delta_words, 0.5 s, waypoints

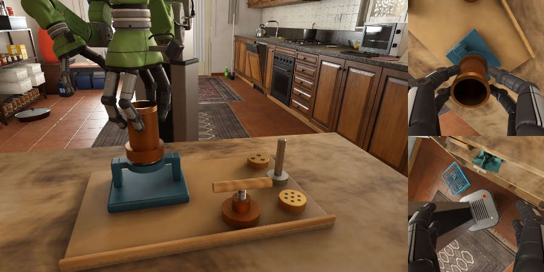R -362 172 857, 46 88 -5, -69 33 -64, 126, tips 18 -74 147, 18 74 147, -18 74 147, -18 -74 147. L -113 160 456, 0 100 0, -48 0 -88, 44, tips 19 26 145, 18 -34 146, -18 -39 147, -18 28 146. Base. Camera 328, 0 39 92, 100 0 0

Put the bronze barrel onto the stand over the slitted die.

R left 1 away 1 L left 2 up 1 away 1 ccw 63 open 2t500500500i500499500m500504500r500502500 B500500500
